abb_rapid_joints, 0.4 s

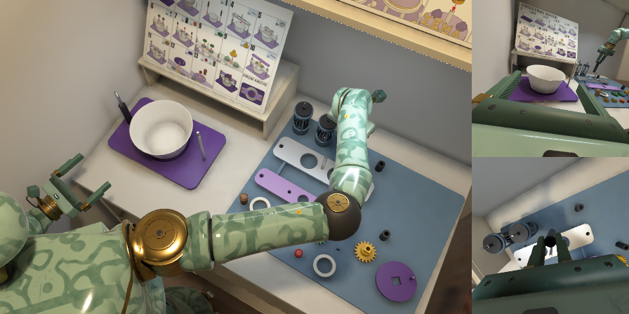R joints 91 103 -98 78 -118 77 15, 276 -751 994, 13 -23 -96, -87 -50 0, 21. L joints -4 3 -26 110 88 -42 116, 391 -64 979, 48 -88 4, -88 -48 -1, 110. Torso joints 375. Base. Camera -190 -333 2025, 43 -9 -90, -29 -96 -4
T_ROB_R: MoveAbsJ [91.1,103.3,-98.5,77.6,-117.6,77.4,15.2], vmax, fine, tool0;
T_ROB_R: g_MoveTo 20.8;
T_ROB_L: MoveAbsJ [-3.5,2.7,-25.7,110.5,88.1,-42.5,116.4], vmax, fine, tool0;
T_ROB_L: g_MoveTo 110.0;
Set_torso [374.7];
Set_base [0.0,0.0,0.0];

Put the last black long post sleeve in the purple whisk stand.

T_ROB_R: MoveAbsJ [89.0,105.6,-89.2,97.9,-127.8,90.2,27.9], vmax, fine, tool0;
T_ROB_R: g_MoveTo 0.0;
T_ROB_L: MoveAbsJ [-3.6,2.7,-25.8,110.6,88.0,-42.5,116.5], vmax, fine, tool0;
Set_base [0.1,0.1,0.0];
